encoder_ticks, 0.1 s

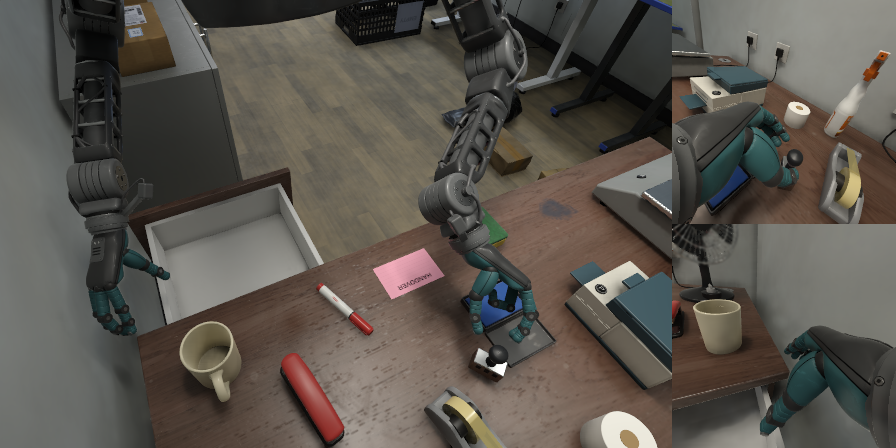R joints -54 8 20 123 23 -23 32, 274 -382 771, 36 27 -89, 78 -61 12, 96, tips 15 -12 123, 21 106 124, 4 106 125, -13 107 122. L joints 27 30 -61 94 -19 -63 143, 598 122 828, 61 -43 -67, -57 -82 0, 44, tips 15 -19 124, 24 -77 125, 7 -78 125, -10 -40 66. Torso joints 395. Camera 703 -236 1405, -55 30 -78, 44 90 3
1432,2136,2270,3452,2306,1790,2415,96,15,-12,123,21,106,124,4,106,125,-13,107,122,2354,2393,1353,3117,1829,1327,3673,44,15,-19,124,24,-77,125,7,-78,125,-10,-40,66,395

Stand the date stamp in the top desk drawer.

1432,2137,2270,3452,2306,1791,2415,96,15,-12,123,21,106,124,4,106,125,-13,107,122,2367,2356,1353,3043,1817,1361,3682,48,15,-15,124,24,-78,125,7,-78,125,-10,-40,67,395
